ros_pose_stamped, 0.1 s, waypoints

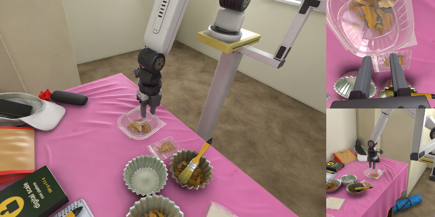R 529 47 106, 0 0 -100, -99 13 0, 25. Camera 829 402 523, -55 -53 -65, -75 66 10
pose: {position: {x: 0.5290, y: 0.0474, z: 0.1061}, orientation: {x: 0.661, y: -0.751, z: 0.001, w: 0.000}}
gripper: {position: 0.0247}

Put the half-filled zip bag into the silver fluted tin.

pose: {position: {x: 0.5470, y: 0.0882, z: 0.1041}, orientation: {x: 0.873, y: -0.488, z: 0.001, w: 0.000}}
